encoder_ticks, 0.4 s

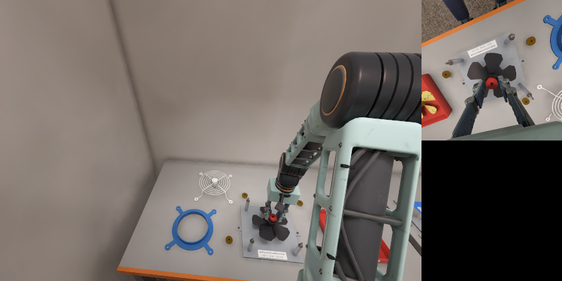R joints 8 29 -2 124 1 28 -5, 420 -66 923, 0 -1 -100, 9 100 -1, 37. Torso joints 422. Base. Camera 7 144 1574, 81 9 -59, 11 -99 0
2139,2373,2031,3454,2057,2366,1995,37,422,0,0,2048

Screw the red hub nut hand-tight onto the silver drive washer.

2282,2380,2194,3454,1896,2374,1503,37,422,0,0,2048
